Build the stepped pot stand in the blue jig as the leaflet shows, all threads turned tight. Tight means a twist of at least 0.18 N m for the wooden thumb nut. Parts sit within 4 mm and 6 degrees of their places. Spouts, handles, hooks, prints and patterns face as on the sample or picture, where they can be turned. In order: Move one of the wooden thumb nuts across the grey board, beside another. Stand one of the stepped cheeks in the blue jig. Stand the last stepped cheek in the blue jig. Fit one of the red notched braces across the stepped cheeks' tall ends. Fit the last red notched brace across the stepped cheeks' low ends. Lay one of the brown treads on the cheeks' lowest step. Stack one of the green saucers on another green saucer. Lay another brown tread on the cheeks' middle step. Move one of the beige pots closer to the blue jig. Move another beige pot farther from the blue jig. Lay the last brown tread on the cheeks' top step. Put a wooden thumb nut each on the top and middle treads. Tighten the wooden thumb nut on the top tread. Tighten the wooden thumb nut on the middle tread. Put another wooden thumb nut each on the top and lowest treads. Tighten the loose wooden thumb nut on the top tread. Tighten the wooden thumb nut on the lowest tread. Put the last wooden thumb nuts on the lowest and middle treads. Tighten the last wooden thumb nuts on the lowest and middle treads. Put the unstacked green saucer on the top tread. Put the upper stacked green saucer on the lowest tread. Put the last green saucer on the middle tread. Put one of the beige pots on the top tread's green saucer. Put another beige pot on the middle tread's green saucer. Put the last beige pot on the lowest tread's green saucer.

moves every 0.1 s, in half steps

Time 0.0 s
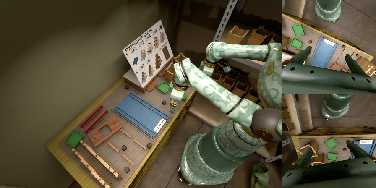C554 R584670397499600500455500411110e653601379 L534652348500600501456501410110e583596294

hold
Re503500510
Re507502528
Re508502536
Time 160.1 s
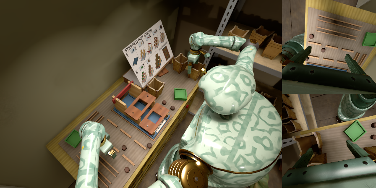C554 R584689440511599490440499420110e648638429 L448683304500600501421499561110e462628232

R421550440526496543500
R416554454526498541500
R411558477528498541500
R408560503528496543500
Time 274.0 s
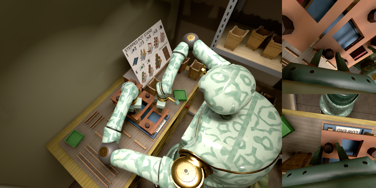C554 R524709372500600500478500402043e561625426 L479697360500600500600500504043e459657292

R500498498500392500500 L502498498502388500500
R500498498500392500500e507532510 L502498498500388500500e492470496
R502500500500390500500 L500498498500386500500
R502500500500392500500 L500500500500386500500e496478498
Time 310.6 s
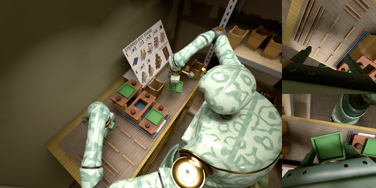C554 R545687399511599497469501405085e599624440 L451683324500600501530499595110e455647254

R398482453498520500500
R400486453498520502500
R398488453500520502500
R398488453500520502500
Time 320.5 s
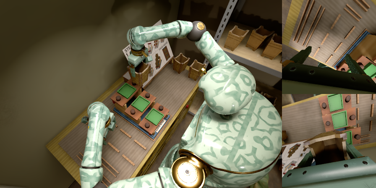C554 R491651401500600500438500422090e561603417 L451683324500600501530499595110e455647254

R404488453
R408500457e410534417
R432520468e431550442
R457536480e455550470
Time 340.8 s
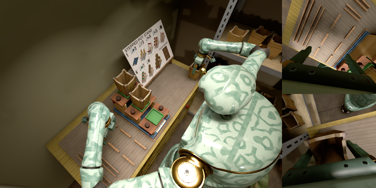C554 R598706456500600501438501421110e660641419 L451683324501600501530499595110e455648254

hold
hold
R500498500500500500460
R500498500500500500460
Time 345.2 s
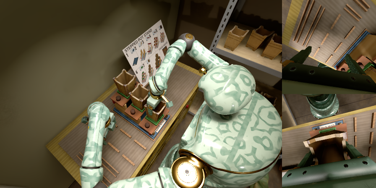C554 R513681358499600500438500421090e553619418 L451683324501600501530499595110e455648254

R500500500
hold
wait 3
R500502500
R500506500
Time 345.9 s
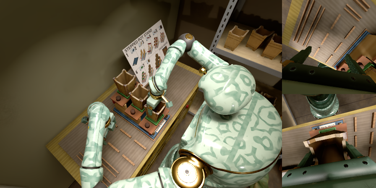C554 R513682358499600500438500421090e553619418 L451683324501600501530499595110e455648254

R502510500
R502514500
R502516500
R502516498e494516498
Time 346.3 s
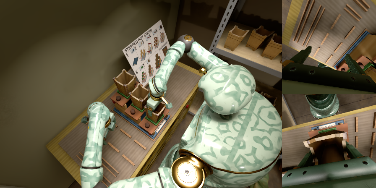C554 R513684358499600500438500421090e552621418 L451683324501600501530499595110e455648254

R500516498e494516498
R500514500e496516500
R502508500
R502504500
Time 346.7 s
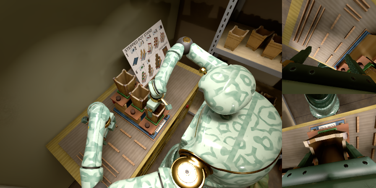C554 R513687358499600500438500421090e552624418 L451683324501600501530499595110e455648254

hold
hold
R502504500500500498520
hold
hold
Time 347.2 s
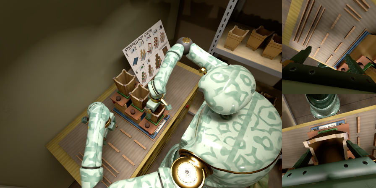C554 R513688358500600501438501421110e552624418 L451683324501600501530499595110e455648254

R500498500
hold
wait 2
R500486498
R500472498
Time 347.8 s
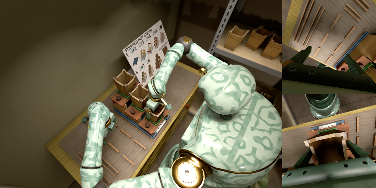C554 R513687358500600501438501421110e552624418 L451683324501600501530499595110e455648254

R502452498
R502434502
R503418510500498500500
R509412524500494500500e534452510
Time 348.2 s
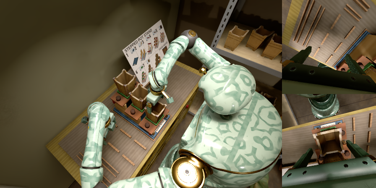C554 R513674359500600501439501421110e555614417 L451683324501600501530499595110e455648254

R515424551500490500500
R520448575500486500500
R525472591500486500500
R529492596500486500500
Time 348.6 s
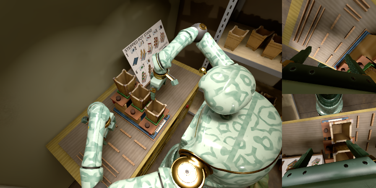C554 R517662373499600500446500416110e567610425 L451683324501600501530499595110e455648254

R529506598500486500500e568536549
R529512600502486500500
R527516599502486498500
R529516600502486498500
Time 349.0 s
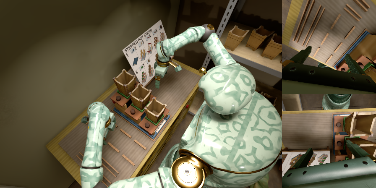C554 R523664396500600500456500410110e582618435 L451683324501600501530499595110e455648254

R529516600502486500500
R529516600502486500500
R527518597500486500500
R525520591500488498500e547538512
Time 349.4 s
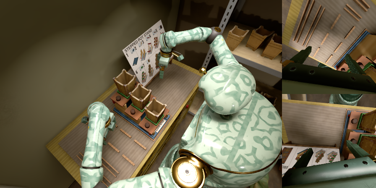C554 R529667417499600500466499406110e596625440 L451683324501600501530499595110e455648254

R520528571502492498500
R516532549502494500500
R509526524
R502514508
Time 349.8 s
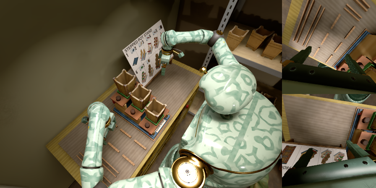C554 R532673426500600500469500405110e601631441 L451683324501600501530499595110e455648254

R500506500
hold
hold
hold
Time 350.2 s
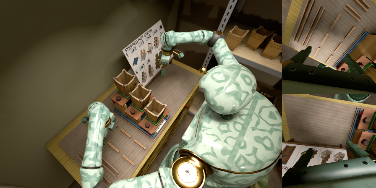C554 R531673426500600500469500405110e602632441 L451683324501600501530499595110e455648254

hold
hold
hold
hold
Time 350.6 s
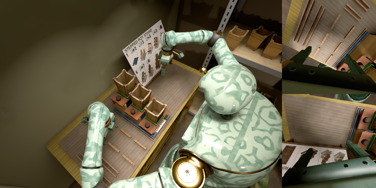C554 R531673426500600500469500405110e601632441 L451683324501600501530499595110e455648254

done
